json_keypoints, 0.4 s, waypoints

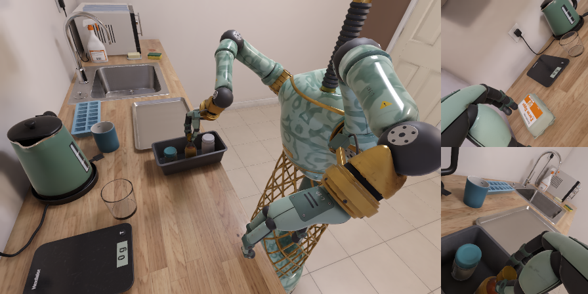R 424 -149 121, 25 7 -97, 26 -97 0, 18, tips 14 21 105, 17 52 106, 4 51 105. L 406 321 262, 8 0 -100, -99 10 -8, 63, tips 13 -2 105, 18 -76 106, 3 -78 105. Camera 545 436 563, -29 -72 -64, -94 33 5
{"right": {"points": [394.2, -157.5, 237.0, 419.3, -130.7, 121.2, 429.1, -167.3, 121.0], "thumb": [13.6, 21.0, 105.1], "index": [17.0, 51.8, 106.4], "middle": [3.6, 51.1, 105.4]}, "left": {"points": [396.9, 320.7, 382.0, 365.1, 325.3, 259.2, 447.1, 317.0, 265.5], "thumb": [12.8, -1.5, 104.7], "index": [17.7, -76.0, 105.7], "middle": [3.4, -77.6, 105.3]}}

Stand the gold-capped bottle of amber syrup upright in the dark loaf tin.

{"right": {"points": [396.8, -181.6, 255.8, 421.9, -136.6, 143.2, 435.3, -196.4, 139.0], "thumb": [13.0, 10.7, 104.5], "index": [17.0, 65.4, 105.3], "middle": [3.5, 64.7, 105.4]}, "left": {"points": [376.2, 292.2, 348.6, 377.9, 299.6, 225.1, 433.3, 279.4, 239.5], "thumb": [12.8, -12.7, 104.7], "index": [17.7, -65.5, 105.6], "middle": [3.5, -67.0, 105.3]}}
